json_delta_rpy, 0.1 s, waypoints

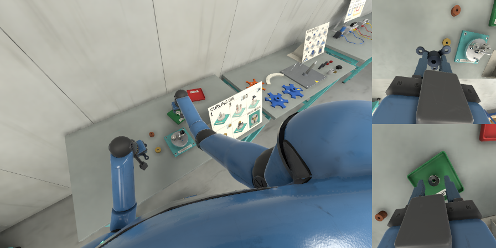R 714 -224 55, 36 0 -93, -1 -100 0, 51. L 439 76 164, 29 -11 -95, 11 -98 15, 32. Base. Camera 96 -28 820, 52 -22 -83, -39 -92 0

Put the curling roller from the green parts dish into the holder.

{"right": {"position": {"x": 1.2, "y": 1.4, "z": -19.8}, "rotation": {"roll": 0.2, "pitch": 0.4, "yaw": -0.5}, "grip": 0.52}, "left": {"position": {"x": 0.7, "y": -0.2, "z": 0.3}, "rotation": {"roll": 0.0, "pitch": 0.0, "yaw": -0.5}, "grip": 0.00}, "base": {"forward": 0.5, "left": 0.0, "turn_left": 0.0}}
